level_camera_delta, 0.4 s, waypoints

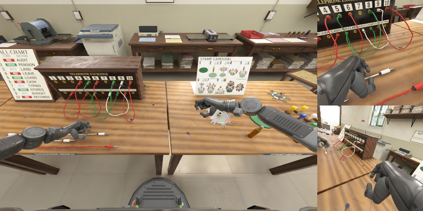R 217 453 371, -52 85 1, -54 -34 77, 7, tips 17 31 106, 18 63 108, 7 44 74, -10 41 66, -21 39 60. L -415 575 307, 51 86 1, 1 0 -100, 7, tips 17 -31 106, 18 -63 108, 7 -44 74, -10 -40 66, -22 -39 59. Base. Head 0 46. Camera 610, 0 73 68, 100 0 0

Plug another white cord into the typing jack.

R500500500500500500501t500500500i500500500m500500500r500500500l500500500 L536527510500500500499t500500500i500500500m500501500r500500500l500500500
